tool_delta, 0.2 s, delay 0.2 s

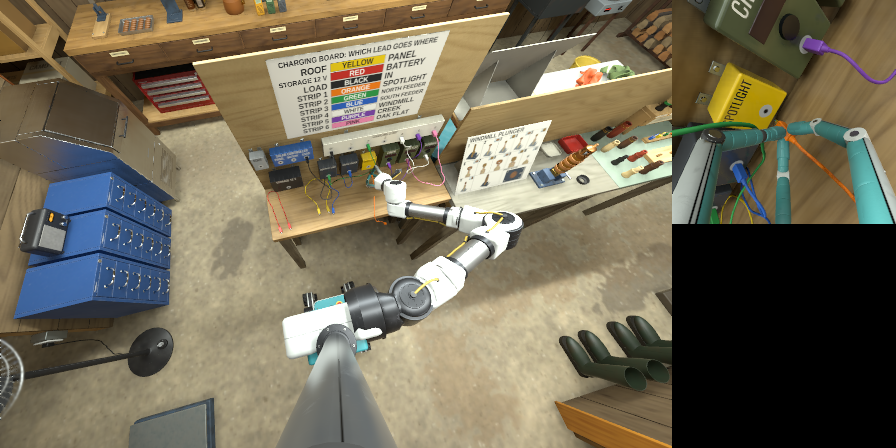R 178 965 661, -18 67 72, 16 75 -65, 4, tips 0 -4 197, 10 5 198, -10 4 198. Base. Camera 1048, 0 93 38, 100 0 0

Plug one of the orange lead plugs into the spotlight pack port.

R500500500500500500510t500511495i476487490m525487489 B500500500
